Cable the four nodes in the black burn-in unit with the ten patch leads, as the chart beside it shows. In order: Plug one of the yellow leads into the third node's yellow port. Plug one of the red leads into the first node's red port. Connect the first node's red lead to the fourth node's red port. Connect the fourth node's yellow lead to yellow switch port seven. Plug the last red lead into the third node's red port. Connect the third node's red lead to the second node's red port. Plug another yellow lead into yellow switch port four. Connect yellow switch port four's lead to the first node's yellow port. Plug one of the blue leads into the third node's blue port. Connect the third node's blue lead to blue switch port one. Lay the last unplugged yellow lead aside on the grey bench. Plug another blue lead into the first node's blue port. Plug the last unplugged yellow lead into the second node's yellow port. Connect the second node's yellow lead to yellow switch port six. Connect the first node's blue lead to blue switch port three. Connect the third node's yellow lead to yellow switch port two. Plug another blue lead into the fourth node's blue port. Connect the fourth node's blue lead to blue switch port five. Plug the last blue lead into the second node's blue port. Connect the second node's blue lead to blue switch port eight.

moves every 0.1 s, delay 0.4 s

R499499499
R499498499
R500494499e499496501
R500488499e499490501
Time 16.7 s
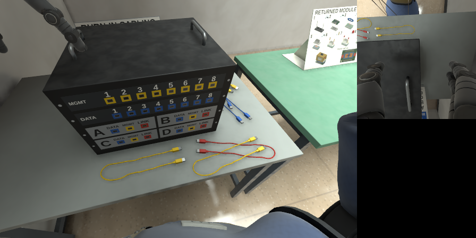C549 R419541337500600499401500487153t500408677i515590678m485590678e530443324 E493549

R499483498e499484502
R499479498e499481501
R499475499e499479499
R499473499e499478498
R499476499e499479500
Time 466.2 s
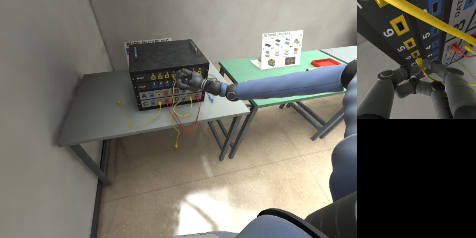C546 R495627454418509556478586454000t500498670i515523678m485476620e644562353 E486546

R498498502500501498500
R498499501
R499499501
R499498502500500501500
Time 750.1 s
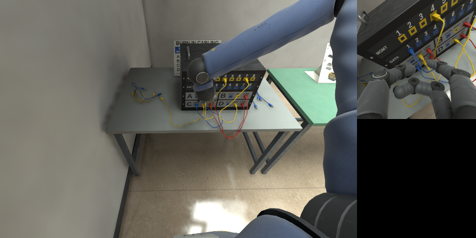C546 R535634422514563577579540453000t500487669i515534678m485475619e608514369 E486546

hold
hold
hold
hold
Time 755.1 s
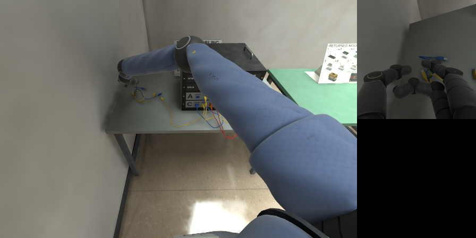C546 R406665495477565573594533500000t500478669i515520678m485475619e509559378 E486546

R499523498
R501524498
R503518500
R506514501
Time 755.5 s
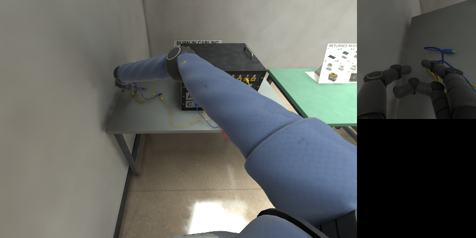C546 R400674492477565572595532501000t500478669i515520678m485475619e502567375 E486546

R510507503
R513502504
R515498506
R515497506
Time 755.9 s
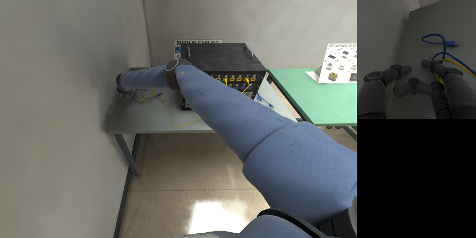C546 R400684492477565572595532501000t500478669i515520678m485475619e501576373 E486546

R513498505
R510499503
R502499499
R495498497
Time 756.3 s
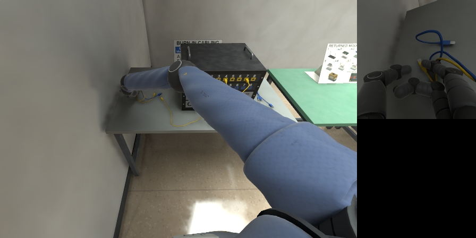C546 R405686495477565573595532501000t500478669i515520678m485475619e504577374 E486546

R493498496
hold
hold
hold
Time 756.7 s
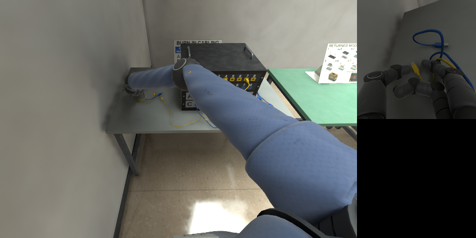C546 R409686497477565573595532501000t500478669i515520678m485475619e508576376 E486546

hold
hold
R499498498
hold
hold
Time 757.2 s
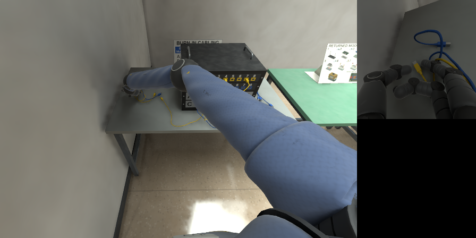C546 R408686496477565573595532501000t500478669i515520678m485475619e506577375 E486546

hold
R499497499500497500500
R498498500500493500500
R499503501500493500500
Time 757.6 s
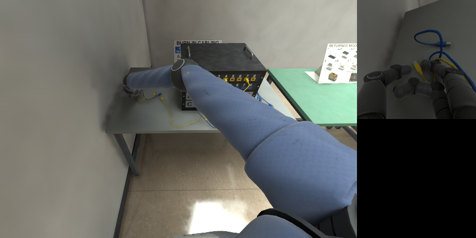C546 R407686496477565573595532501000t500478669i515520678m485475619e506577375 E486546

R500509500500495500500
R500510499
R500508499
R500504498
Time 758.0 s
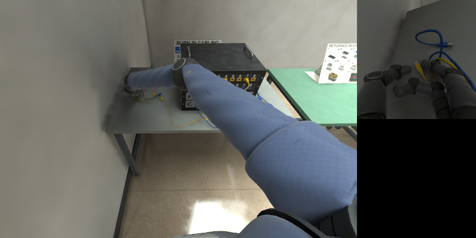C546 R407685496474565571595532506000t500478669i515520678m485475619e508576376 E486546

R500500498
hold
hold
R500500499
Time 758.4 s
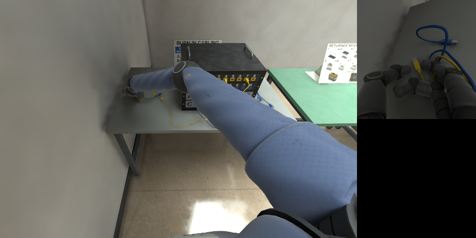C546 R407690496471565570594532510000t500478669i515520678m485475619e508579375 E486546

R499502499
hold
hold
hold
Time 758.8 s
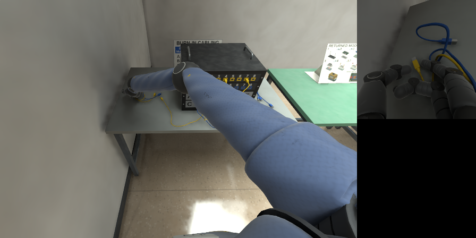C546 R407690496471565570594532510000t500478669i515520678m485475619e508579375 E486546

R500500498
R500501499
R500501499
hold
hold
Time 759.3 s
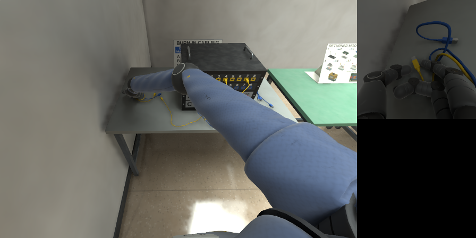C546 R407691496471565570594532510000t500478669i515520678m485475619e507580375 E486546

R499500498
Ri500501500e497512496
R500500498i500502501
hold
R500500498i500504502
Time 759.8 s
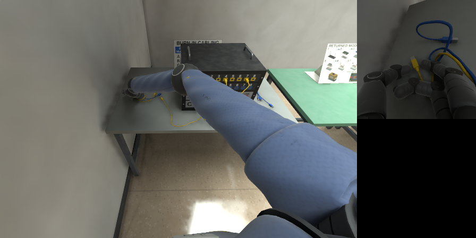C546 R407692497471565570594532510000t500478669i515520678m485475619e507581375 E486546

Ri500505502
R499500499i500506502
R498498500500502501500i500507502
R497496500499503501500i500508502
R497498501499503500500i500508502
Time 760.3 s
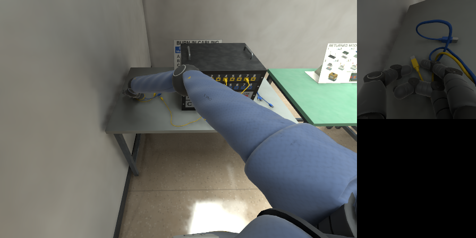C546 R407692497471565570594532510000t500478669i515519678m485475619e508582375 E486546

R498501501500502500500i500505502
R498502499i500502501
Ri500499501
Ri500498500
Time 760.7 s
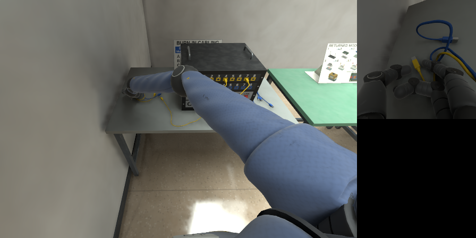C546 R406691497472565571594533507000t500478669i515523679m485475619e506582374 E486546

Ri500496500
R499501498i500497500
hold
Ri500502500
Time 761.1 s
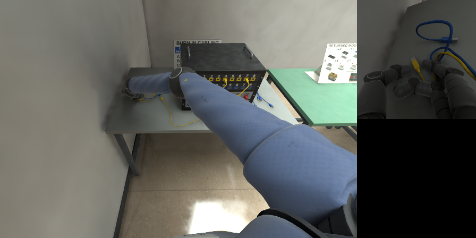C546 R405691498473565571594533506000t500478669i515522679m485475619e504584374 E486546

Ri500506501
Rt500504500i500507501
Rt500517498i500503501
Rt500517498i500482492
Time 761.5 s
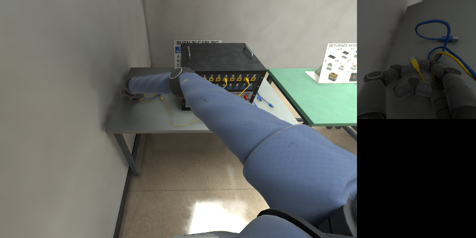C546 R405692497473565571594533506000t500478669i515517678m485475619e504584373 E486546

Rt500517496
Rt500519493
Rt500522489
hold
Rt500518489i500481492
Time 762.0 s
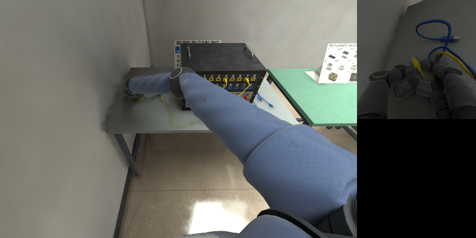C546 R405692497473565571594533506000t500487668i515518677m485475619e504584373 E486546

Ri500479491
Rt500516490
hold
hold
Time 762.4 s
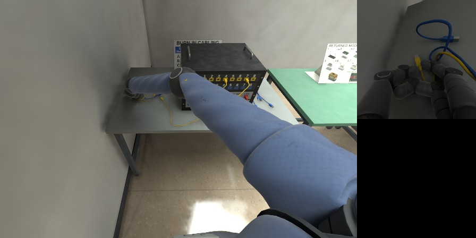C546 R405692497473565571594533506000t500494669i515519677m485475619e504584373 E486546

Rt500494499i500506500
Rt500489500i500509501
Rt500489500i500512501
Rt500489499i500514503
Rt500494500i500514504
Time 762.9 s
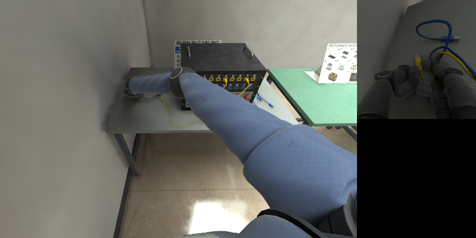C546 R405692497473565571594533506000t500494669i515519677m485475619e504584373 E486546

Rt500498501i500510504
Rt500501501i500506503
Rt500502501i500504503
Ri500502503
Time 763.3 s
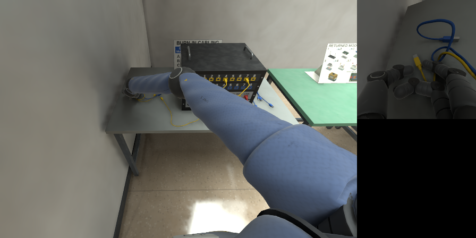C546 R405692497473565571594533506000t500482668i515524676m485475619e504584373 E486546

Ri500501503
hold
Ri500504502
Ri500507501
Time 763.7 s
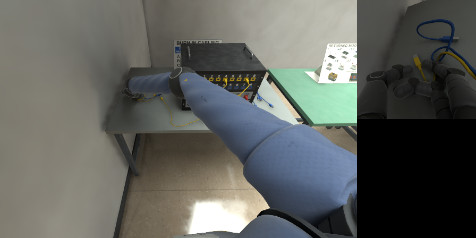C546 R405692497473565571594533506000t500482669i515523677m485475619e504584373 E486546

R500498501i500509501
R500497503i500510500
R501498505i500511500
R501501503i500508500
Ri500504501
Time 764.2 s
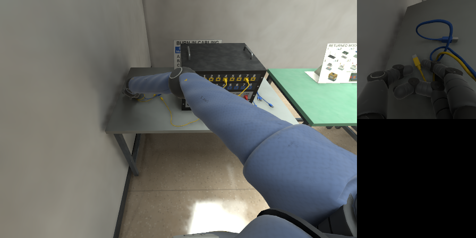C546 R405692497473565571594533506000t500482670i515521678m485475619e504584373 E486546

R501501500i500501502
Ri500496502
Ri500492502
Ri500491501
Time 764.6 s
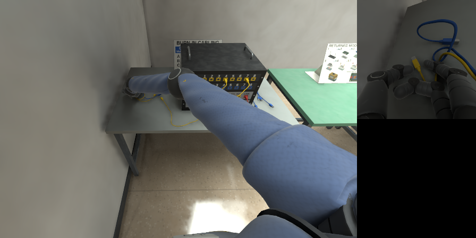C546 R406691499473565571594533506000t500482670i515526676m485475619e503584373 E486546

Rt500519495i500497501
Ri500482492
Rt500519494i500482492
Rt500522489
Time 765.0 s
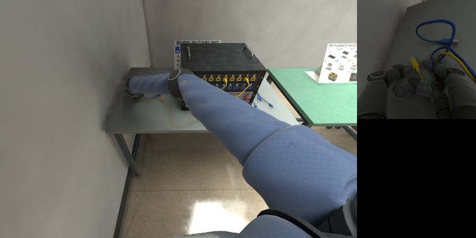C546 R406692500473565571594533506000t500482670i515521677m485475619e503585372 E486546

hold
hold
Rt500518489i500478491
hold
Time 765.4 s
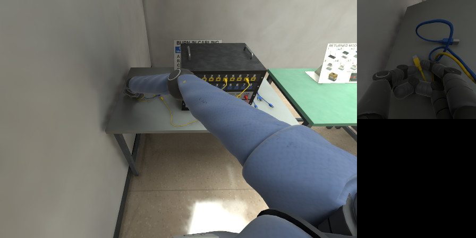C546 R406692499473565571594533506000t500491669i515517678m485475619e503585372 E486546

Ri500477490
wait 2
Rt500486502i500504500
Rt500489500i500507500
Rt500489500i500509500
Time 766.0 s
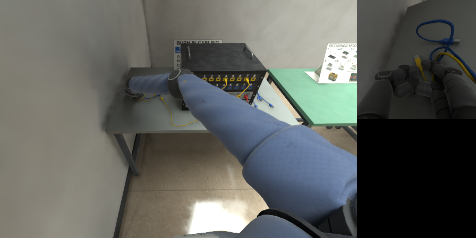C546 R405692499473565571594533506000t500495670i515520678m485475619e503585372 E486546

R500499498t500489499i500512501
Rt500495500i500513503
Rt500499500i500511504
Ri500506503
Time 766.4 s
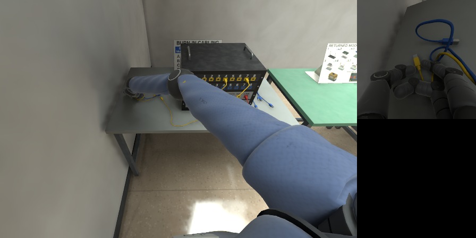C546 R406692499473565571594533506000t500485670i515520677m485475619e503585372 E486546

Ri500502503
Rt500501501i500499503
Ri500497503
hold
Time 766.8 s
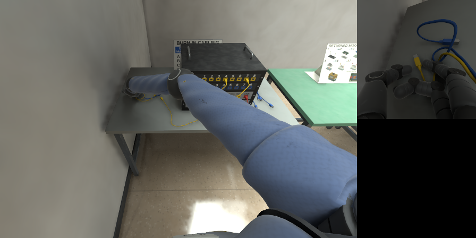C546 R405691499473565571594533506000t500480670i515524677m485475619e503585373 E486546

Ri500501501
Ri500505500
Ri500509499
R499498500i500508498
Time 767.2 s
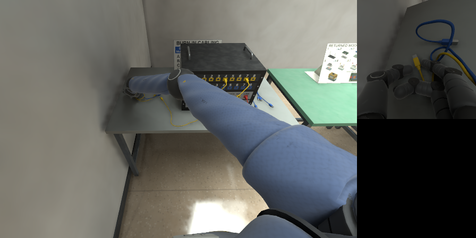C546 R406691500473565571594533506000t500481670i515519679m485475619e503585373 E486546

R499495503i500509498
R500497504i500509500
R500500504i500502501
Rt500501499i500497501
R500500500i500492502
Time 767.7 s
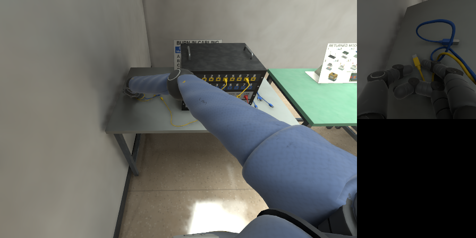C546 R406692500473565571594533506000t500481670i515522677m485475619e503585372 E486546

Ri500491502
Ri500491501
R500499498i500496502
Rt500501499i500502501
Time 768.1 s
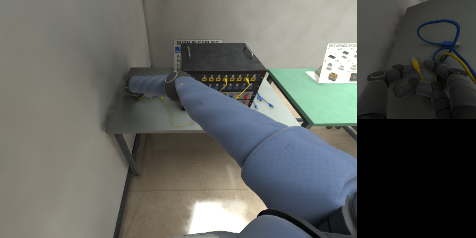C546 R406691502473565571594533506000t500481670i515525677m485475619e500586371 E486546

Ri500510501
Ri500511500
Ri500509498
Rt500500501i500510499
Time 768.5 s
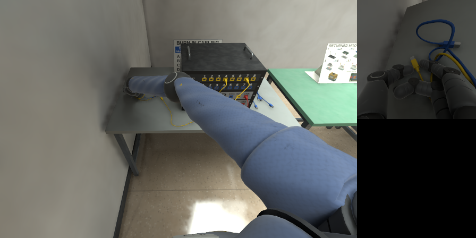C546 R406692502473565571594533506000t500482670i515515678m485475619e500587370 E486546

Ri500511500
R500497499i500510502
R498495500t500499500i500506503
R497496501i500498503
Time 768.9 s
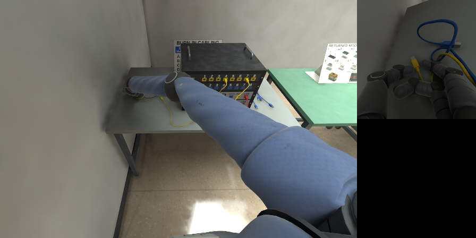C546 R405692502473565571594533506000t500483669i515521677m485475619e500587371 E486546

R497500500i500492502
R498502499i500491502
Ri500490501
Ri500494500
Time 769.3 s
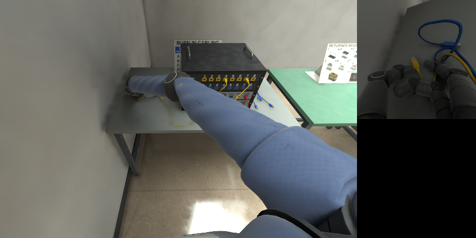C546 R405691502473565571594533506000t500483670i515528677m485475619e499587370 E486546

Ri500499499
Ri500508498
Rt500501500
Ri500509498
